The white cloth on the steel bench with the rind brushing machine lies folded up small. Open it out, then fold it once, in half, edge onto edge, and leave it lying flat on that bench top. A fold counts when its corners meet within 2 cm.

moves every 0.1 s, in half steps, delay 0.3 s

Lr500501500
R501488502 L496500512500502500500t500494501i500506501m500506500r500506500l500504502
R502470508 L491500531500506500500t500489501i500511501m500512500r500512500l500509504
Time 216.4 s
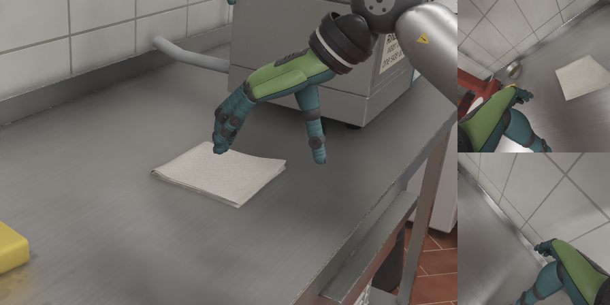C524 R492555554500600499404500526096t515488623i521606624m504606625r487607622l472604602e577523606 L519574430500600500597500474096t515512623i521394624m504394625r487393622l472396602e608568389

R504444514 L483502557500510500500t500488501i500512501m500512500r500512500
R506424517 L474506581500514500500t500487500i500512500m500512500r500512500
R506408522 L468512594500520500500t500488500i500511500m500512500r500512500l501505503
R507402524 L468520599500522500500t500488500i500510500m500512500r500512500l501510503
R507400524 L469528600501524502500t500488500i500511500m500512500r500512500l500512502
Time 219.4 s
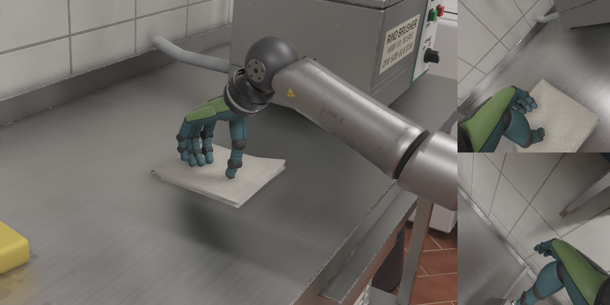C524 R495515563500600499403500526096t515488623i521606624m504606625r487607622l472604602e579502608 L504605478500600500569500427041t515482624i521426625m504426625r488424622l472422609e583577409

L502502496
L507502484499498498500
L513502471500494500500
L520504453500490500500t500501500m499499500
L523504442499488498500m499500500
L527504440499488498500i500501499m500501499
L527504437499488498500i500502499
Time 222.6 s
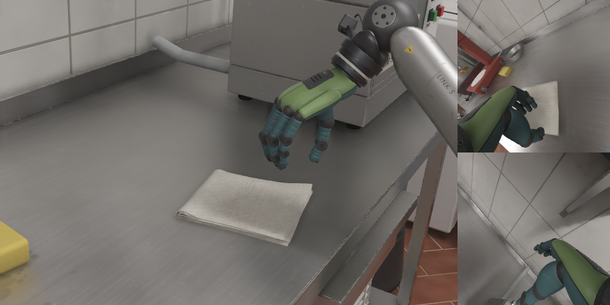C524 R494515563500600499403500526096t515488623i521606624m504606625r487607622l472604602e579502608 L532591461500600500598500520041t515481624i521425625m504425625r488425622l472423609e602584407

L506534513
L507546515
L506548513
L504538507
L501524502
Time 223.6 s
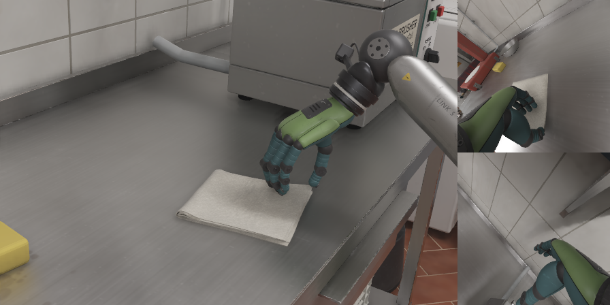C524 R494515563500600499403500526096t515488623i521606624m504606625r487607622l472604602e579502608 L533604464501600500598499520041t515481624i521425625m504425625r488425622l472423609e608586408

Lt500496500i500503500m500502500r500503500l500503500
Lt500494500i500505500m500505500r500505500l500505500
Li500505500r500505500l500505500
Lt500495500i500505500m500505500r500505500l500505500
Lt500496500i500505500m500505500r500505500l500505500
Lt500496500i500505500m500505500r500505500l500505500
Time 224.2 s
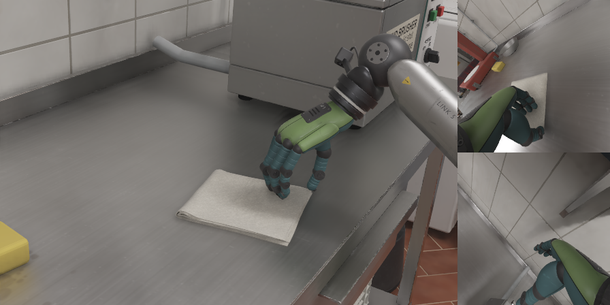C524 R494515563500600499403500526096t515488623i521606624m504606625r487607622l472604602e579502608 L533605464501600500598499520036t515478624i521428625m504427625r488427622l472425609e609586408

Lt500496500i500505500m500505500r500505500l500505500
Lt500495500i500505500m500505500r500505500l500505500
Li500505500m500505500r500505500l500505500
Lt500495500i500505500m500505500r500505500l500505500
Lt500495500i500505500m500505500r500505500l500505500
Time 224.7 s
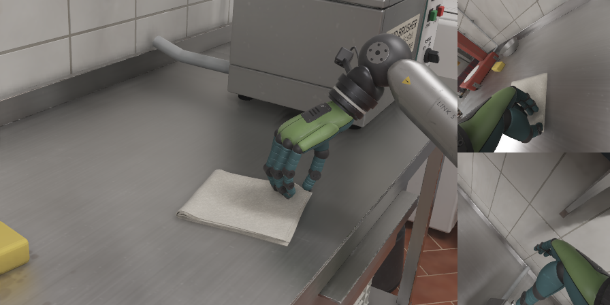C524 R494515563500600499403500526096t515488623i521606624m504606625r487607622l472604602e579502608 L533605464501600500598499520021t515472625i521436625m504435625r488435622l472433609e609586408

Lt500495500i500505500m500505500r500505500l501505500
Lt500495500i500506500m500505500r500505500l501505500
Lt500495500i500506500m500505500r500506500l500505500
Lt500494500i500506500m500505500r500506500l500505500
Lt500494500i500507499m500506500r500506500l500505500
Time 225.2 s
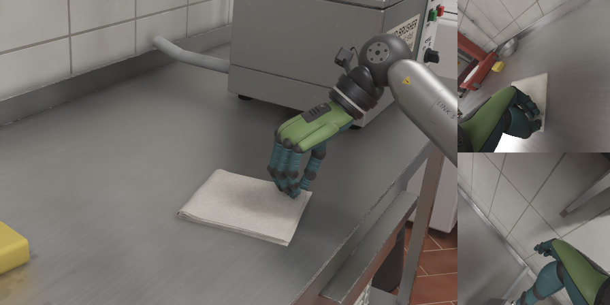C524 R494515563500600499403500526096t515488623i521606624m504606625r487607622l472604602e579502608 L533605464501600500598499520007t515465625i521443626m504443625r488443622l472442609e609586408

Lt500492499m500506500l500505500
Lt500492499
Lt501492497i499505498m500501499
Lt502488496i499508497m500504498
Lt502484495i499510497
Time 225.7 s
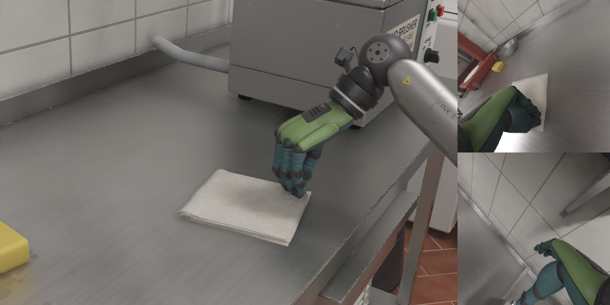C524 R494515563500600499403500526096t515488623i521606624m504606625r487607622l472604602e579502608 L533604464501600500598499520000t514461626i521449626m504451626r487452622l472449609e609586408

Lm501504498
hold
Lt503485495m501504498
L500498500
L494484501
